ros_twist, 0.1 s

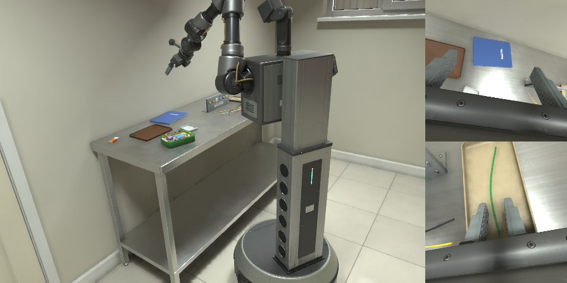R 757 -219 871, 66 36 -66, 48 -88 0, 25. L 491 363 1198, 77 19 -61, 40 -89 22, 110. Base. Camera -1147 873 1485, 85 -36 -39, -41 -91 -6

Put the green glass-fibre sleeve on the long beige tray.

right_twist: {linear: {x: -0.031, y: -0.016, z: 0.076}, angular: {x: 0.00, y: 0.00, z: 0.00}}
right_gripper: {position: 0.026}
left_twist: {linear: {x: 0.000, y: 0.000, z: 0.000}, angular: {x: 0.00, y: 0.00, z: 0.00}}
left_gripper: {position: 0.110}
cmd_vel: {linear: {x: 0.000, y: 0.000}, angular: {z: 0.00}}
